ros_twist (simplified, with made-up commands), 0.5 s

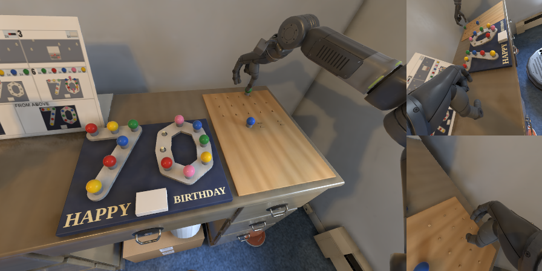R 698 -318 95, 0 1 -100, 94 35 0, 37, tips 15 21 125, 24 73 125, 7 73 125, -10 40 66, -21 39 60. L 440 343 153, 0 0 -100, -47 88 0, 32, tips 16 -15 108, 16 -79 109, 6 -44 74, -10 -40 66, -21 -39 59. Base. Head -15 33. Camera 223 -23 411, 62 -22 -75, -25 -97 8

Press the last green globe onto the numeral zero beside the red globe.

right_twist: {linear: {x: 0.092, y: -0.113, z: -0.055}, angular: {x: 0.00, y: 0.01, z: -0.17}}
right_gripper: {position: 0.037}
right_thumb: {thumb_x: 0.000, thumb_y: 0.000, thumb_z: 0.000}
right_index: {index_x: 0.000, index_y: 0.000, index_z: 0.000}
right_middle: {middle_x: 0.000, middle_y: 0.000, middle_z: 0.000}
right_ring: {ring_x: 0.000, ring_y: 0.000, ring_z: 0.000}
right_little: {little_x: 0.000, little_y: 0.000, little_z: 0.000}
left_twist: {linear: {x: 0.000, y: 0.000, z: 0.000}, angular: {x: 0.00, y: 0.00, z: 0.00}}
left_gripper: {position: 0.032}
left_thumb: {thumb_x: 0.000, thumb_y: 0.000, thumb_z: 0.000}
left_index: {index_x: 0.000, index_y: 0.000, index_z: 0.000}
left_middle: {middle_x: 0.000, middle_y: 0.000, middle_z: 0.000}
left_ring: {ring_x: 0.000, ring_y: 0.000, ring_z: 0.000}
left_little: {little_x: 0.000, little_y: 0.000, little_z: 0.000}
cmd_vel: {linear: {x: 0.000, y: 0.000}, angular: {z: 0.000}}
head: {pan: 0.00, tilt: 0.00}
